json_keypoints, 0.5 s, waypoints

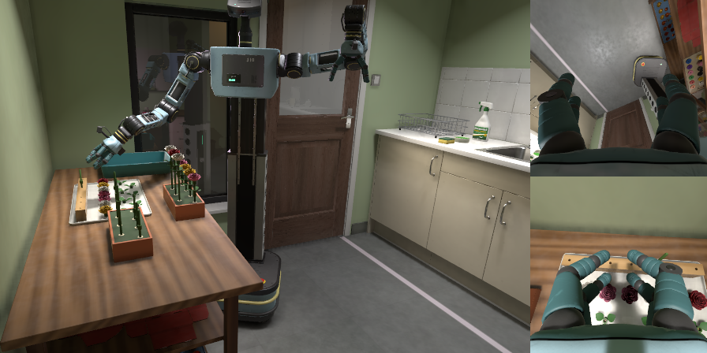R 490 -550 184, 44 -63 -64, -82 -57 0, 22, tips 19 -19 131, 19 19 131, -19 19 131, -19 -19 131. L 403 448 549, 0 0 -100, 0 -100 0, 112, tips 19 66 131, 19 -66 131, -19 -66 131, -19 66 131. Base. Camera 1840 272 578, -95 -8 -29, -10 99 3
{"right": {"points": [437.3, -475.1, 261.0, 507.0, -538.4, 183.6, 472.8, -562.2, 183.6], "thumb": [18.6, -18.7, 130.8], "index": [18.6, 19.2, 131.2], "middle": [-18.6, 19.3, 130.9], "ring": [-18.6, -18.9, 130.9]}, "left": {"points": [402.6, 447.8, 668.8, 402.7, 382.1, 548.6, 402.7, 513.8, 548.9], "thumb": [18.6, 66.1, 131.0], "index": [18.6, -66.1, 131.0], "middle": [-18.6, -66.1, 131.0], "ring": [-18.6, 66.1, 131.0]}, "base": [0.0, 0.0, 0.000]}

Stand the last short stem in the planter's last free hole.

{"right": {"points": [438.9, -474.7, 260.5, 508.4, -538.0, 183.0, 474.2, -561.9, 183.1], "thumb": [18.6, -18.8, 130.8], "index": [18.6, 18.6, 131.5], "middle": [-18.6, 18.9, 130.6], "ring": [-18.6, -19.3, 131.4]}, "left": {"points": [405.0, 448.2, 667.9, 404.7, 382.4, 547.9, 404.7, 514.1, 548.0]}, "base": [-33.8, -26.1, 0.024]}
